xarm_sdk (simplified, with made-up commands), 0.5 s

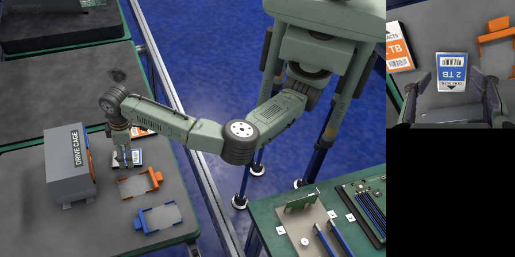R 591 -461 837, -1 -1 -100, 85 53 -2, 83. Base. Camera 1167 48 1783, -61 -28 -74, -43 90 1
arm.set_servo_cartesian([590.8, -460.7, 837.3, -179.1, 0.0, 122.0])
arm.set_gripper_position(587)
base.move(0.0, 0.0, 0.0)

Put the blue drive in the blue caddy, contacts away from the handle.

arm.set_servo_cartesian([593.3, -460.1, 824.6, -179.8, -0.1, 121.4])
arm.set_gripper_position(410)
base.move(-0.1, 0.0, 0.0)
